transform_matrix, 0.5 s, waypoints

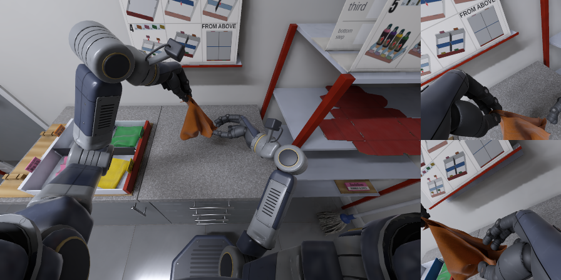R 455 -25 255, 20 93 -31, 98 -21 0, 25, tips 15 27 124, 24 67 125, 6 68 125, -10 40 66, -21 39 59. L 495 74 352, 9 -32 -94, -98 12 -14, 0, tips 15 -41 124, 24 -52 126, 6 -52 124, -10 -43 57, -22 -41 52. Base. Head 0 52. Camera 109 1 635, 61 0 -79, 0 -100 0
right matrix: 0.067 0.977 0.203 0.455 0.306 -0.214 0.928 -0.025 0.950 -0.001 -0.313 0.255; gripper: 0.025; thumb: 0.015 0.027 0.124; index: 0.024 0.067 0.125; middle: 0.006 0.068 0.125; ring: -0.010 0.040 0.066; little: -0.021 0.039 0.059
left matrix: -0.154 -0.984 0.095 0.495 -0.939 0.116 -0.323 0.074 0.307 -0.139 -0.942 0.352; gripper: 0.000; thumb: 0.015 -0.041 0.124; index: 0.024 -0.052 0.126; middle: 0.006 -0.052 0.124; ring: -0.010 -0.043 0.057; little: -0.022 -0.041 0.052
base: 0.000 0.000 0.000
head: 0.000 0.908

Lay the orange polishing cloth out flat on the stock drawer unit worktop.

right matrix: 0.065 0.977 0.205 0.458 0.305 -0.215 0.928 -0.007 0.950 0.002 -0.312 0.250; gripper: 0.026; thumb: 0.015 0.026 0.124; index: 0.024 0.068 0.125; ring: -0.010 0.041 0.066
left matrix: -0.154 -0.984 0.095 0.494 -0.939 0.116 -0.323 0.074 0.307 -0.139 -0.942 0.352; thumb: 0.015 -0.048 0.121; index: 0.022 -0.048 0.124; middle: 0.006 -0.049 0.123; little: -0.021 -0.041 0.051
